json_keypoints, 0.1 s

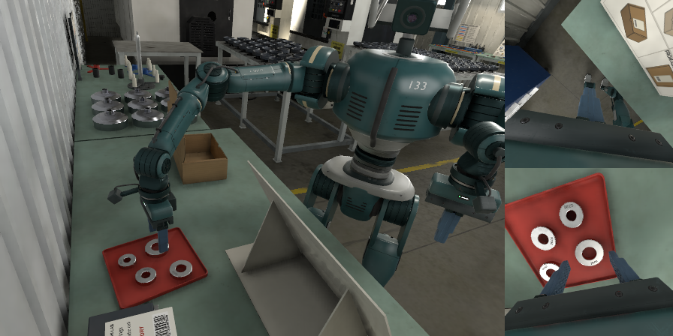R 562 -379 898, 1 1 -100, -48 -87 -1, 72. L 349 202 1051, 1 -1 -100, 0 -100 1, 0. Base. Camera 992 82 1454, -78 -39 -49, -50 86 9
{"right": {"points": [561.0, -379.5, 1018.3, 584.1, -338.4, 898.7, 539.3, -419.2, 897.9]}, "left": {"points": [348.0, 203.3, 1170.6, 349.2, 192.3, 1050.7, 349.2, 212.3, 1050.6]}, "base": [0.0, 0.0, 0.000]}

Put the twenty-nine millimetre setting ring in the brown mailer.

{"right": {"points": [563.2, -382.8, 996.0, 586.5, -341.6, 876.4, 541.8, -422.5, 875.5]}, "left": {"points": [348.4, 203.1, 1170.1, 349.6, 192.1, 1050.2, 349.6, 212.1, 1050.1]}, "base": [0.1, 0.0, 0.000]}
